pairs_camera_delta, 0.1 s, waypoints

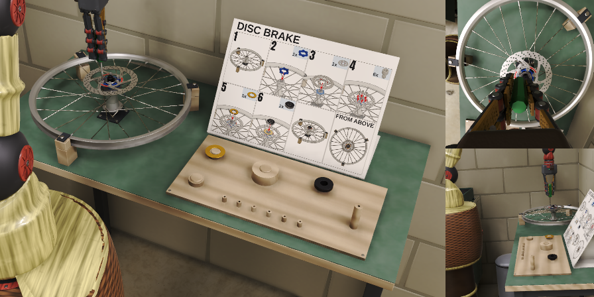R -304 -245 1501, -5 78 63, 20 -61 77, 21. Base. Camera 969, 4 -78 -63

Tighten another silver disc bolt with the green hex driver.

position x=-1 y=-1 z=+0 rotation rx=+3.0 ry=-44.4 rz=-36.3 grip=-9 | base forward=+1 left=+1 turn_left=+0.0
